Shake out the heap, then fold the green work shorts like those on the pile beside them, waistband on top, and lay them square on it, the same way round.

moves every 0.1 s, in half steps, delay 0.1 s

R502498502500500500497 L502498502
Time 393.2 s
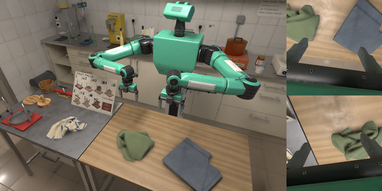C535 R475684500500600500592500461110e409640566 L539664446500600499592500460110e631621443

R514504497
R531512489500500500494
R552524481
R572532473500500500495
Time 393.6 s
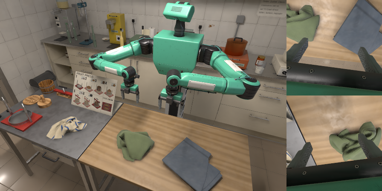C535 R479686498500600500592500461101e410641563 L539664446500600499592500460110e631621443

R582538470
R586540470500500500495
R584538470
R582538470498500500497
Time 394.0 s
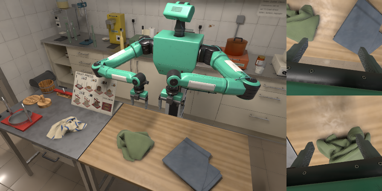C535 R496695492500600501592500461091e419649548 L539664446500600499592500460110e631621443

R570532473
R554524481
R531512489
R512504499500500500500
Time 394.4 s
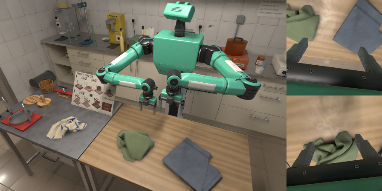C535 R509701486500600500592500461088e429654535 L539664446500600499592500460110e631621443

hold
hold
R500498502
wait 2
R502496504
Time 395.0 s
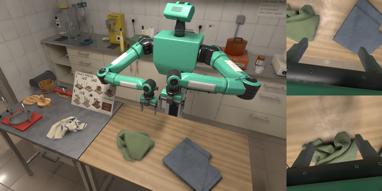C535 R509701486500600500592500461088e430655534 L539664446500600499592500460110e631621443

hold
hold
R498502502500500500496
R488512499496496500500
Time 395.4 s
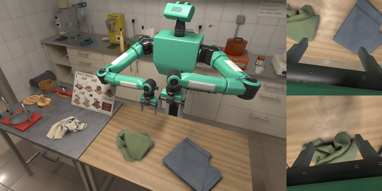C535 R510701486500600500592500461084e430655534 L539664446500600499592500460110e631621443

R476526496492490503492
R461542496490484503500
R451552495488480503492
R447558493486478503500
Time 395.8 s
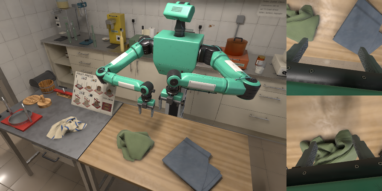C535 R504708485499600495595499468068e427656538 L539664446500600500592500460110e631621443

R447558493484476503493
R449558493484476501500
R449556493486478501492
R449556493486478503500
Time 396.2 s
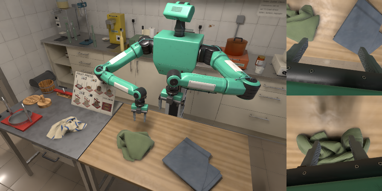C535 R492721483499599484599498485053e421657549 L539664446500600499592500460110e631621443

R451556493486480503497
R461544494488484503500
R472530497490488503500
R488514499
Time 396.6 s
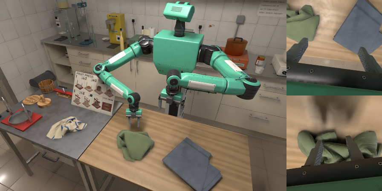C535 R482732481500597474600500500050e417658559 L539664446500600499592500460110e631621443

hold
R502496500500500500500
hold
R500500500
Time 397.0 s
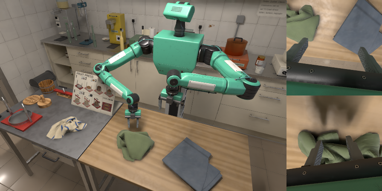C535 R482733481500597474600500501050e417658559 L539664446500600499592500460110e631621443

R500508498
R502518496
R503528494
R503534492
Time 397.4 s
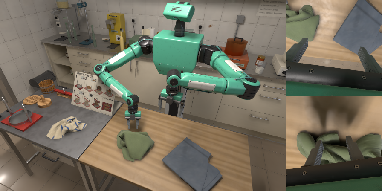C535 R482735480500597474600500501050e418659559 L539664446500600499592500460110e631621443

R503538490500498500500
R503538488
R501530492
R502518496
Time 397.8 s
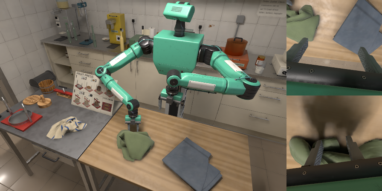C535 R482744477500597474600500501050e420663557 L539664446500600499592500460110e631621443

R502508498
hold
R500502502500500498500
hold
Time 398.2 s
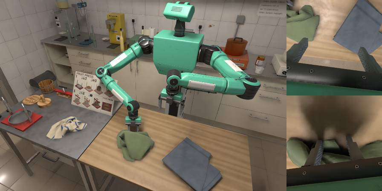C535 R482745477500597474600500501050e421664556 L539664446500600499592500460110e631621443

hold
hold
R500502502500500500490
hold
hold
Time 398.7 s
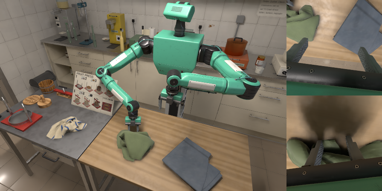C535 R482745477500596474600500501041e421664556 L539664446500600499592500460110e631621443

hold
R502502504502500498490
hold
R502502502500500500497
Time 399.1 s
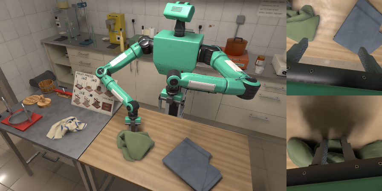C535 R482745477500597474600500501030e421664556 L539664446500600499592500460110e631621443

hold
R504502504500500498490
R502502504500500498490
hold
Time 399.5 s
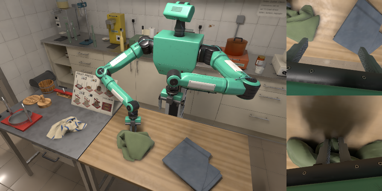C535 R482745477500596473600500501018e421664556 L539664446500600499592500460110e631621443

hold
R502502504502500500491
hold
hold
hold
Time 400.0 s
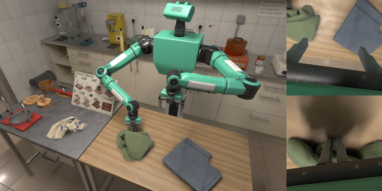C535 R482745477500597474600500501010e421664556 L539664446500600499592500460110e631621443

R502502502500500500495
R502502502500500500495
hold
hold
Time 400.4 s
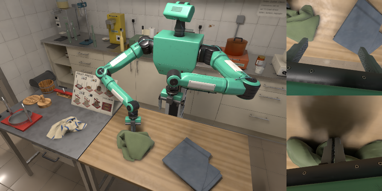C535 R482745476500597474600500501004e421664556 L539664446500600499592500460110e631621443

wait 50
R503486512 L504498502498504502500
R506468520502500498500 L510498499496506502500
R507446528504498500500 L514498499494510503500
R507432533 L516496501492512505500
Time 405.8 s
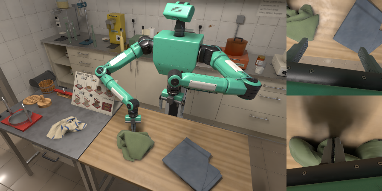C535 R483739480501597475600500502003e419661558 L540664445499600497590500456110e633621444

R507424533504498500500 L518496498492514505500
R507424531504498500500 L518498498492514505500
R505424528504498500500 L518498498492514505500
R502426526504498500500 L518498500490514505500
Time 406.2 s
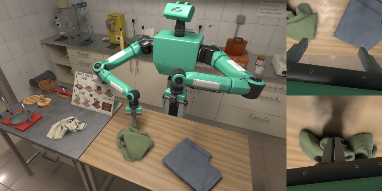C535 R484726486501597477600500503003e416656560 L543664445495600493586500448110e637621444

R500426520504498500500 L516498502490514505500
R499424514504496500500 L516498502493514507500
R499424512504494500500 L518498502493514507500
R497422512502494500500 L518498502493514509496
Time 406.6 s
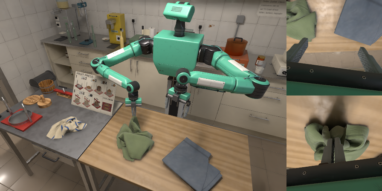C535 R483708490502598480600499506003e412647561 L547664445489598487579501439110e645621446

R497422512500494500500 L518498504493514509500
R497422510500494500500 L519498506493514509500
R495422511502494500500 L519498506493514507500
R495420511502494500500 L519498508493514507497
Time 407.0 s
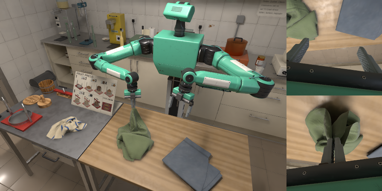C535 R482692492503598481599499511003e410639563 L551664445481597483572501430106e653622449

R497420510502494500500 L519498506493514509500
R497420508502494502500 L519498508491516509500
R497420506502494502500 L517496510491516509500
R497420506 L515496511493514509497
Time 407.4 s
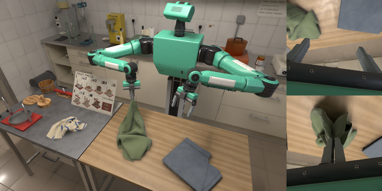C535 R482677493503598482599500515003e409633563 L554664447475595480565501424103e659623451

R497420506500494500500 L513498509493514509500
R497420506502494500500 L511498511493514507500
R498420504502494500500e499458492 L509498511493514507500
R500420502500494500500 L505498512493516509497
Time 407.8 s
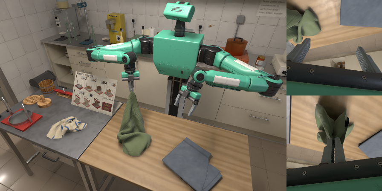C535 R481658494504599483598499519003e408623561 L556663449466591478555500417100e667624456

R500420502498494498500 L503498512495516513500
R500420502498494498500 L503496514495518514500
R500420500496492498500 L501496514495518514500
R500420498496492500500 L501496514495518513497
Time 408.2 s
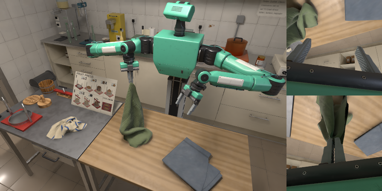C535 R480644494505598482597499523003e408618561 L557663450456587479545501411097e672625459

R500420498496494500500 L501496514495516513500
R500420498496494498500 L501496512495516514500
R500420498496492498500e507464491 L501496514495518514500
R500420498496492498500e507464491 L501496516495518514496
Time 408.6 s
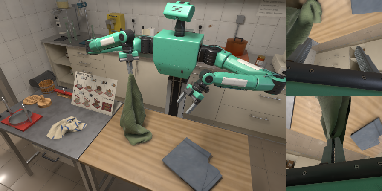C535 R480627493507598480596499528003e409611558 L557663453446582482534502406094e679627463

R500420498496492500500e509466487 L501496514495518514500
R500420498496494500500e511454491 L501496512495518514500
R498420496498494498500e511454493 L501498512495516514500
R498424496496494498500e511464491 L501496512495516513500
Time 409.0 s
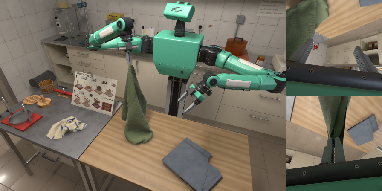C535 R480609492509597478594499534003e412600557 L557662455434574488519501402090e686628469

R498452498e507480491 L501496510497510508500e511486507
R500482502 Le504474502
L498498504500500500500e500468496
Le497468494
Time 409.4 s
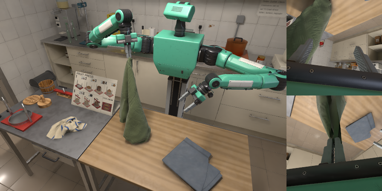C535 R480603491510597477594499535003e413597556 L557662456431572490515500401090e688625471

Le497468494
Re500504498 L502498502e498468496
Le498466498
Le494468497
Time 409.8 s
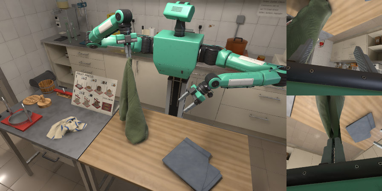C535 R480603492510597477594499535003e413597556 L557662456431572490515501401090e688617470

L500498502500500500497e494468497
R498488502500498500500e500490504 L498498504498502502500e494462499
R498474500498496500500e503474510 L501498506498506504500e496452502
R500472500e503472512 L503496506e496458502
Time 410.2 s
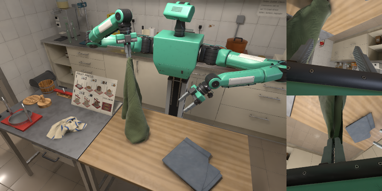C535 R480602491510597477593499536003e413596556 L557662457431571491514500401087e687611470

Re503486506 Le496478498
hold
hold
hold
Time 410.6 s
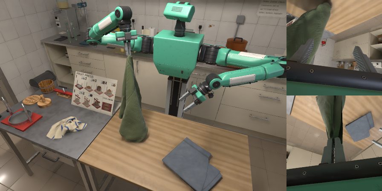C535 R480599491510597476593500537003e413592557 L557662457430571492512500401087e687606471

hold
R501496506
L501496508
hold
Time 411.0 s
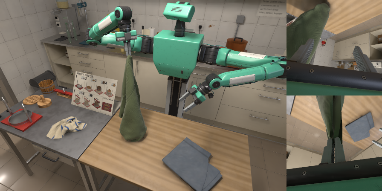C535 R480599491510597476593500537003e413592558 L557662457430571492512500401087e687606471

R500498504
hold
hold
hold
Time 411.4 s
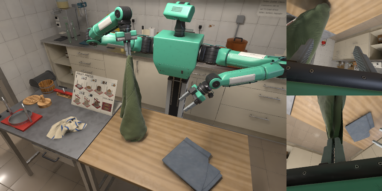C535 R480599491510597476593500537003e413592558 L557662457430571492512500401087e687606471

R500496504
hold
hold
hold
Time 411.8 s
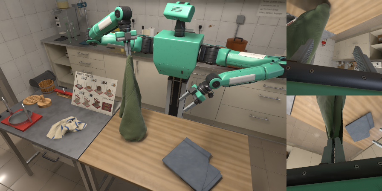C535 R480599491510597476593500537003e413592558 L557662457430571492512500401087e687606471

hold
hold
hold
hold
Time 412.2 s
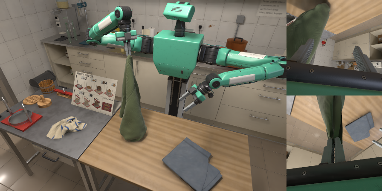C535 R480599491510597476593500537003e413592558 L557662457430571492512500401087e687606471

hold
hold
hold
hold
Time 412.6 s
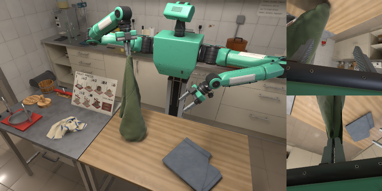C535 R480599491510597476593500537003e413592558 L557662457430571492512500401087e687606471

hold
hold
hold
hold
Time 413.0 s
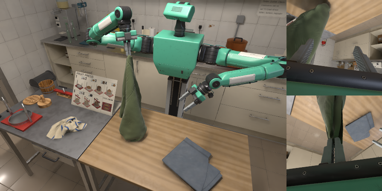C535 R480599491510597476593500537003e413592558 L557662457430571492512500401087e687606471

hold
hold
hold
hold
hold
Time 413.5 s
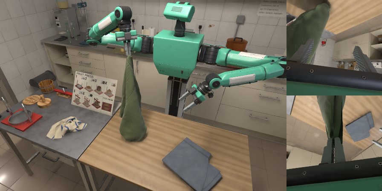C535 R480599491510597476593500537003e413592558 L557662457430571492512500401087e687606471

hold
hold
hold
hold
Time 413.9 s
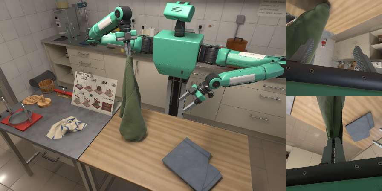C535 R480599491510597476593500537003e413592558 L557662457430571492512500401087e687606471

hold
R500496502500508498500 L498500504
R498494502500518498500 L495500507498500502500
R498490502502526498500 L493500509
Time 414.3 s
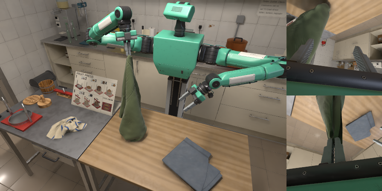C535 R480599491510597476594499533003e413592558 L557662458430571492512500401087e687606471

R498488502502532500500e505476506 L491502511500502502500
R498488500502536500500e507470507 L491502511500500502500
R496488502500536498500e507468513 L491502511498500504500
R496490502500536498500e507472511 L491502511
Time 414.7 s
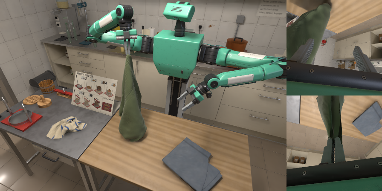C535 R479597491504597476600498507003e415586560 L555662459428569491512500401087e685606470

R496488502500536498500e509470509 L491502511500500502500
R498490500502536498500e508474503 L491500511500500502500
R498490502502534498500e510476501 L491502511498500504497
R496490502502534498500e511472507 L491502511
